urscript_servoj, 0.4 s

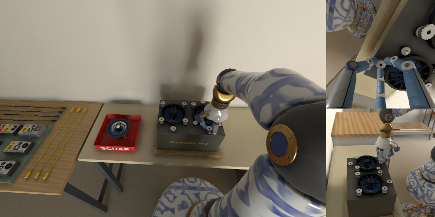R joints 5 -1 0 120 0 60 -6, 392 -30 204, 0 0 -100, 100 0 0, 19, tips 0 -17 146, 16 9 146, -15 9 146. Torso joints 487. Base. Camera 20 155 711, 69 4 -73, 5 -100 0
servoj([0.0878, -0.0109, -0.0057, 2.0991, 0.0046, 1.0501, -0.1006])
rq_move(221)
set_thumb([0.000, -0.017, 0.146])
set_index([0.016, 0.009, 0.146])
set_middle([-0.015, 0.009, 0.146])
set_torso([0.487])
set_base([0.000, 0.000, 0.0000])

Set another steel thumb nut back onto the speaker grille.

servoj([0.0860, -0.0427, -0.0162, 2.0103, 0.0047, 1.1698, -0.3197])
rq_move(247)
set_thumb([0.000, -0.006, 0.141])
set_index([0.002, 0.001, 0.139])
set_middle([-0.002, 0.001, 0.139])
set_base([0.000, 0.000, 0.0004])
